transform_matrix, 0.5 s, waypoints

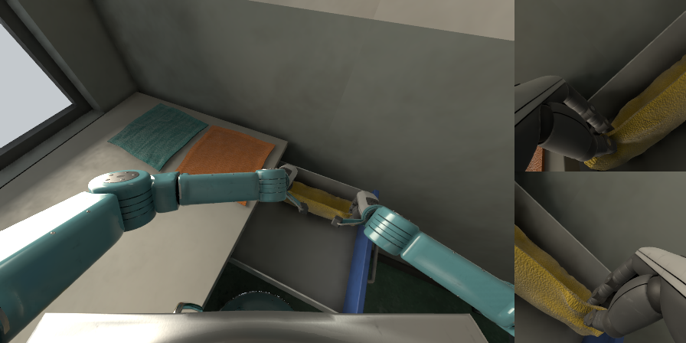R 396 -286 745, 5 -3 -100, 91 -41 6, 1, tips 13 36 124, 20 51 125, 5 52 125. L 484 -91 745, 5 -3 -100, -91 41 -6, 0, tips 14 -37 125, 21 -52 126, 3 -50 126. Base. Head 0 55. Camera 159 0 1305, 57 0 -82, 0 -100 0
right matrix: 0.414 0.909 0.055 0.396 0.910 -0.413 -0.026 -0.286 -0.001 0.060 -0.998 0.745; gripper: 0.001; thumb: 0.013 0.036 0.124; index: 0.020 0.051 0.125; middle: 0.005 0.052 0.125
left matrix: -0.416 -0.908 0.052 0.484 -0.910 0.415 -0.027 -0.091 0.002 -0.059 -0.998 0.745; gripper: 0.000; thumb: 0.014 -0.037 0.125; index: 0.021 -0.052 0.126; middle: 0.003 -0.050 0.126
base: 0.000 0.000 0.000
head: 0.001 0.959

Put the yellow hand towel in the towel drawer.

right matrix: 0.413 0.910 -0.014 0.343 0.911 -0.413 0.003 -0.262 -0.003 -0.014 -1.000 0.696; gripper: 0.000; thumb: 0.017 0.057 0.116; index: 0.020 0.038 0.119; middle: 0.005 0.045 0.122
left matrix: -0.415 -0.910 -0.015 0.432 -0.910 0.415 0.003 -0.067 0.003 0.015 -1.000 0.696; thumb: 0.017 -0.062 0.115; index: 0.019 -0.034 0.119; middle: 0.004 -0.042 0.122
head: 0.003 0.957
